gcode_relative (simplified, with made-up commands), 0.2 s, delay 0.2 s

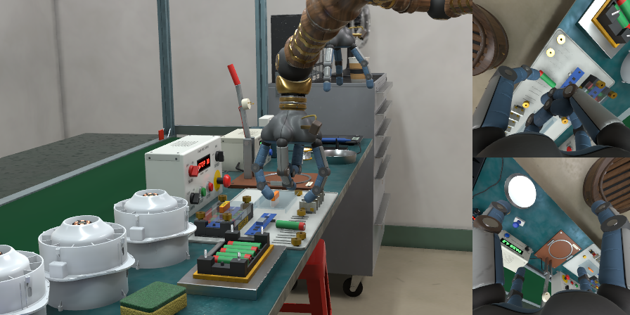R 622 -349 276, 0 0 -100, 0 100 0, 195, tips 0 -110 179, 109 0 179, 0 109 179, -109 0 179. L 604 300 88, 2 16 -99, 9 98 16, 0, tips 0 -15 156, 44 0 179, 0 24 112, -44 0 179. Base. Camera 272 1627 426, 32 -93 -18, -95 -32 -3

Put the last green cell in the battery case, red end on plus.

T1 G91 G1 X-0.2 Y0.6 Z0.3
T2 G91 G1 X0.0 Y-0.4 Z-8.0
